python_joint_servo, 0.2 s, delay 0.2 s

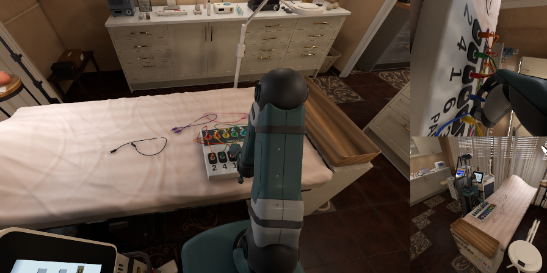R joints 15 38 142 -59 -63, 497 -142 77, 39 -66 -64, 86 51 0, 0, tips 17 36 106, 18 57 109, 7 45 64. Torso joints 620. Base. Head -12 49. Camera 16 156 798, 64 -14 -75, -21 -98 0
arm.servo_j([0.263, 0.659, 2.485, -1.034, -1.104])
arm.gripper.move(0.000)
arm.move_thumb(0.017, 0.036, 0.106)
arm.move_index(0.018, 0.057, 0.109)
arm.move_middle(0.007, 0.045, 0.064)
torso.move(0.620)
base.move(0.000, 0.000, 0.000)
head.move(-0.214, 0.854)

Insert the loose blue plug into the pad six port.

arm.servo_j([0.260, 0.684, 2.481, -1.052, -1.103])
arm.move_thumb(0.020, 0.060, 0.090)
arm.move_index(0.023, 0.035, 0.092)
arm.move_middle(0.007, 0.045, 0.063)
